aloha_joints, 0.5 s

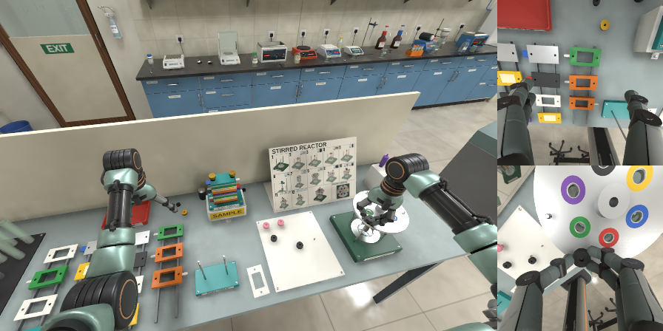R joints 4 57 95 58 -97 132, 431 -511 192, 0 0 -100, -61 -79 0, 16, tips 0 -17 145, 12 18 147, -12 16 146. L joints 39 -2 73 -2 -112 91, 602 218 203, 0 0 -100, 0 -100 0, 126, tips 0 75 145, 12 -74 147, -12 -74 147. Torso joints 813. Base. Head -12 42. Camera 134 -20 795, 72 -16 -67, -21 -98 0
[0.685, -0.041, 1.272, -0.032, -1.951, 1.585, 1.00, 0.000, 0.075, 0.145, 0.012, -0.074, 0.147, -0.012, -0.074, 0.147, 0.075, 1.000, 1.655, 1.010, -1.691, 2.295, 0.13, 0.000, -0.017, 0.145, 0.012, 0.018, 0.147, -0.012, 0.016, 0.146, 0.813, 0.000, 0.000, 0.000, -0.216, 0.737]

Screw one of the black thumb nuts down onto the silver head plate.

[0.686, -0.042, 1.270, -0.033, -1.950, 1.585, 1.00, 0.000, 0.075, 0.145, 0.012, -0.074, 0.147, -0.012, -0.074, 0.147, 0.084, 0.993, 1.647, 1.004, -1.695, 2.458, 0.20, 0.000, -0.021, 0.145, 0.012, 0.024, 0.147, -0.012, 0.020, 0.147, 0.813, 0.000, 0.000, 0.000, -0.216, 0.737]
